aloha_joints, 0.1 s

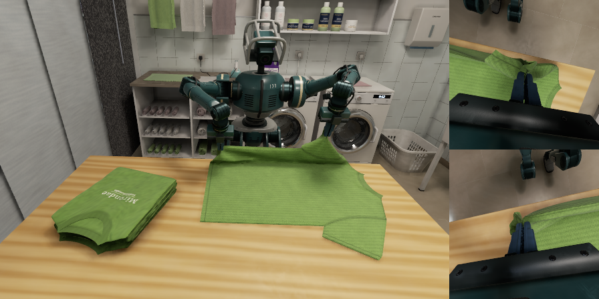R joints 108 29 -113 68 -58 101 -145, 499 -205 93, -36 0 -93, 0 100 0, 2. L joints -55 147 56 71 128 -101 29, 496 256 174, -25 0 -97, 1 100 0, 4. Torso joints 258. Base. Camera 1530 -165 621, -89 -2 -46, -3 100 2
[-0.968, 2.562, 0.981, 1.242, 2.233, -1.761, 0.501, 0.03, 1.890, 0.499, -1.973, 1.188, -1.004, 1.762, -2.522, 0.02, 0.258, 0.000, 0.000, 0.000]

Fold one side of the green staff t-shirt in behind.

[-1.037, 2.558, 1.087, 1.198, 2.163, -1.817, 0.515, 0.00, 1.882, 0.488, -1.971, 1.162, -0.999, 1.772, -2.535, 0.00, 0.259, 0.000, 0.000, 0.000]
